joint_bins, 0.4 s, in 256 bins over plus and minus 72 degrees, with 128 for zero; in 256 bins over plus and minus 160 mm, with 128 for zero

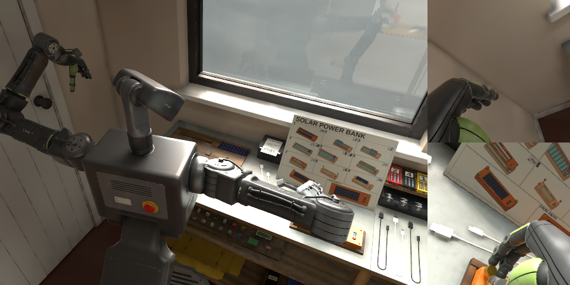R joints 67 114 -103 121 43 -26 54, 286 -516 49, 2 -1 -100, 96 -28 2, 2, tips 13 39 124, 23 63 125, 6 49 123, -10 43 56, -22 42 51. L joints 112 83 -69 102 90 -96 18, 399 445 396, 0 0 -100, -100 0 0, 96, tips 15 12 123, 21 -106 124, 4 -106 125, -13 -107 122, -28 -104 102. Torso joints 389. Base. Camera -596 -346 1006, 77 17 -62, 24 -97 3

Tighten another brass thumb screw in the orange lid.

151 117 113 140 106 67 196 0 128 128 128 128 128 128 128 128 128 128 128 128 128 128 128 128 128 128 128 128 128 128 255 128 128 128 128 128 128 128 128 128 128 128 128 128 128 128 128 128 128 128
